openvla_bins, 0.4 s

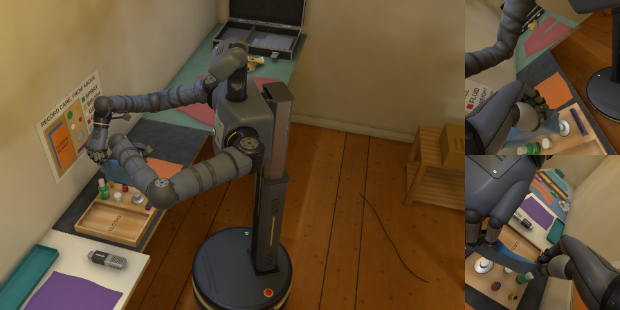R -509 24 1675, -1 77 64, -21 63 -75, 0, tips 15 41 126, 23 53 126, 4 53 127, -13 47 122, -28 49 109. L -358 44 1656, -1 76 65, -22 63 -74, 0, tips 14 -45 121, 21 -57 125, 4 -57 124, -13 -53 122, -28 -55 109. Base. Camera 1343, 1 -76 -65

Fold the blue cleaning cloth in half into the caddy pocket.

126 134 122 128 133 133 0 128 128 128 128 128 128 128 128 128 128 128 128 128 128 128 125 138 118 128 133 133 0 128 128 128 128 128 128 128 128 128 128 128 128 128 128 128 128 128 128
